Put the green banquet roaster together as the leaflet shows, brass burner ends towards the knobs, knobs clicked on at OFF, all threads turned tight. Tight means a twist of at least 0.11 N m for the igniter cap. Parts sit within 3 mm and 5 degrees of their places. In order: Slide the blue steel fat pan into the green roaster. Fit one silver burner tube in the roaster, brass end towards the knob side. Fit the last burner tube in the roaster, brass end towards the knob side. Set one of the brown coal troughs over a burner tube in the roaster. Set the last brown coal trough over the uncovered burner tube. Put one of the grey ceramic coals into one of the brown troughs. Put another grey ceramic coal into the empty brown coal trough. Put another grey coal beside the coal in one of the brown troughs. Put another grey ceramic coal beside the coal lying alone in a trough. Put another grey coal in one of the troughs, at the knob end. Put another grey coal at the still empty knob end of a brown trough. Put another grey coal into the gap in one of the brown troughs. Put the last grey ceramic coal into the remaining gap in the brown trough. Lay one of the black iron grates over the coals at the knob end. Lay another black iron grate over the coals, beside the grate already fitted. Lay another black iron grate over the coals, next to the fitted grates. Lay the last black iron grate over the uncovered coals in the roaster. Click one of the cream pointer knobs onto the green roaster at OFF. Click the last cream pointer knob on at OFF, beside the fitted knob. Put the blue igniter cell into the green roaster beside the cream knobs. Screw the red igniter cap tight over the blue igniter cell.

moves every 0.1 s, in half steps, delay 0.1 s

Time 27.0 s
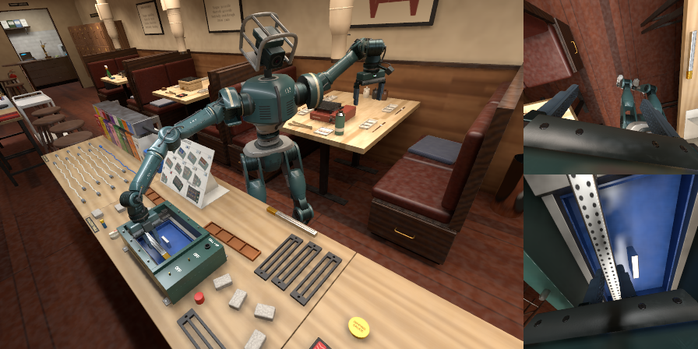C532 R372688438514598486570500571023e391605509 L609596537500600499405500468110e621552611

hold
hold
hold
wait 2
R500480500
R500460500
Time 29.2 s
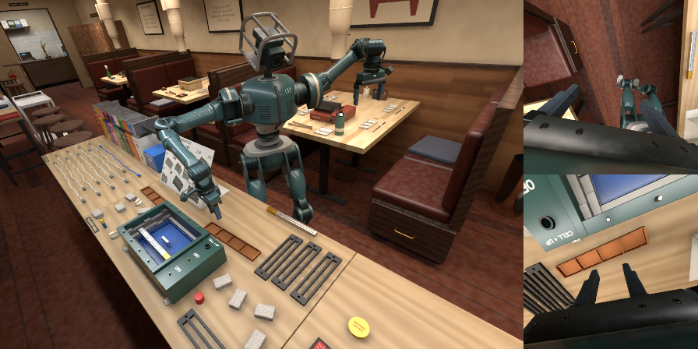C532 R439668453507599508433499575042e392594506 L609596537500600499405500468110e621552611

R620518526497424502500
R620518526496424500500
R619518525494424499500e580506448
R619518525494422499500e587502451
R621518524494422499500
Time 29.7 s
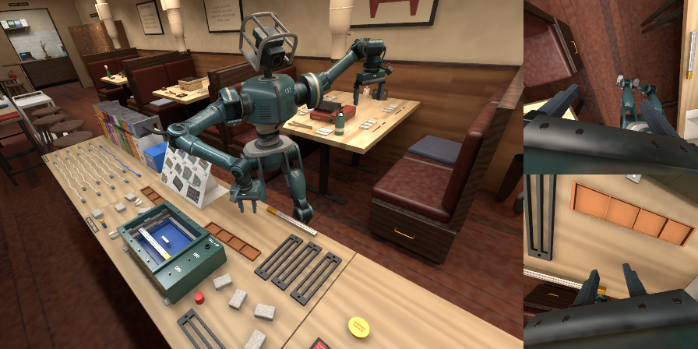C532 R472673460500600507401499512042e410596492 L609596537500600499405500468110e621551611

R621518524496424498500
R618516523495426496500
R604514523495434496500
R584512518496446498500
R557508512498464497500
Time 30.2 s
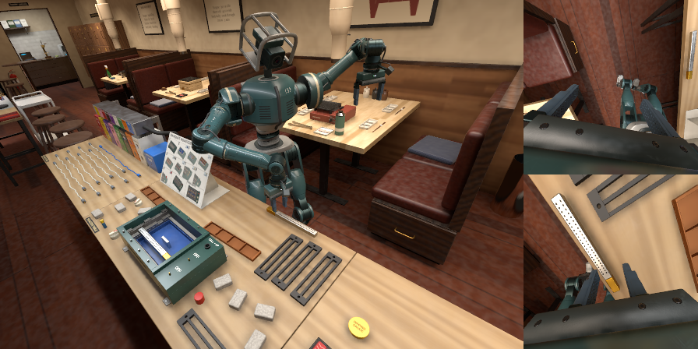C532 R503678466499600502416500445042e435599483 L609596537500600499405500468110e621551611

R532504506499480498500
R515502502499490498500
hold
R502500499500498500500
R500500500
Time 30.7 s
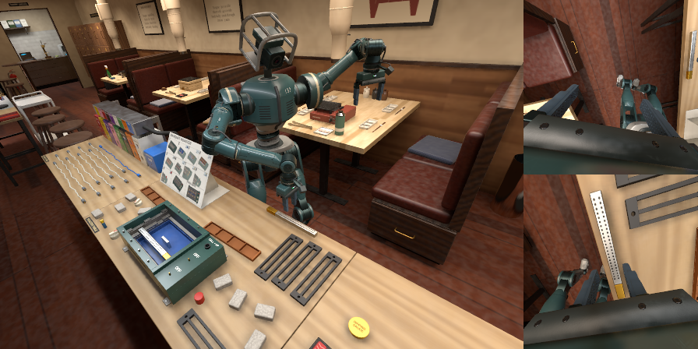C532 R512679468500600501429500430042e443601482 L609596537500600499405500468110e621552611

hold
R500500500
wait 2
R500514500
R499532498
R497558499
